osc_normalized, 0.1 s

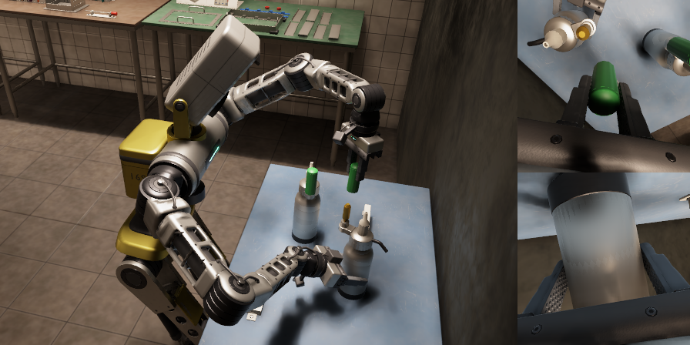R 527 -51 79, 76 48 -43, -54 84 0, 78. L 486 22 349, 0 0 -100, -65 76 0, 29. Base. Camera 477 -1030 1050, -19 80 -57, 97 25 3

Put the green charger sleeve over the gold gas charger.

[0.000, 0.000, 0.000, 0.000, 0.000, 0.000, -0.23, 0.002, -0.073, 0.019, -0.005, 0.003, 0.144, 0.98, 0.000, 0.000, 0.000]
